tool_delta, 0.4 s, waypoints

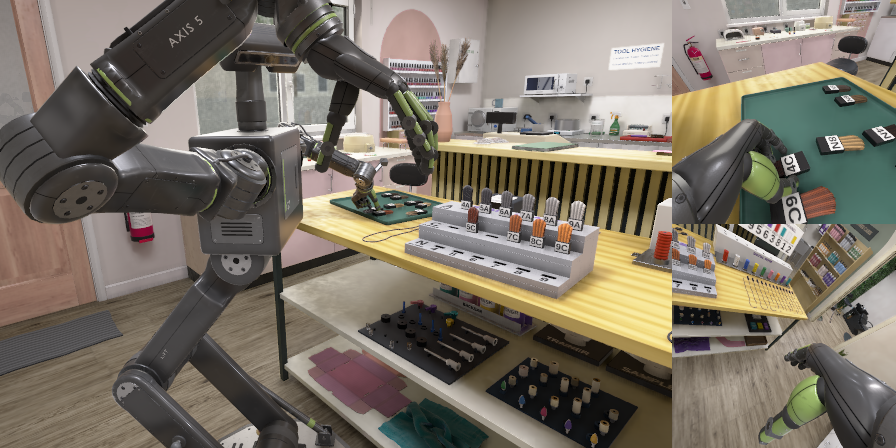R 41 69 488, 0 100 0, 99 0 -10, 96, tips 15 -12 123, 21 106 124, 4 106 125, -13 107 122, -28 104 102. L 139 401 1586, 46 84 28, 52 -1 -85, 22, tips 15 -21 124, 15 -73 126, 6 -44 74, -10 -40 66, -21 -39 59. Base. Camera 421, -1 28 96, 100 2 0

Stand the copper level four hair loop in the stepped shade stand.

R500500500 L498500500501500501479t500489498i500512498m500500498r500500498l500500498 B500500500
